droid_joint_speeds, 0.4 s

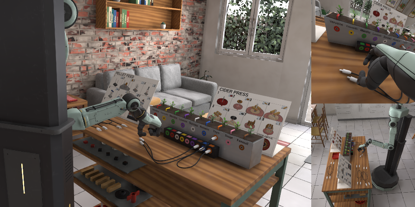R joints 48 -11 113 9 -62 12, 424 -283 901, 25 14 -96, 56 -83 3, 12, tips 22 34 129, 23 79 131, 8 52 89, -13 48 80. Torso joints 767. Base. Camera -909 -567 1468, 94 18 -28, 20 -98 5

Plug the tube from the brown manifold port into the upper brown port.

[-0.03, -0.01, 0.00, 0.14, -0.08, -0.23, 0.89, 0.000, 0.000, 0.000, 0.000, 0.000, 0.000, 0.000, 0.000, 0.000, 0.000, 0.000, 0.000, 0.000, 0.000, 0.000, 0.000]
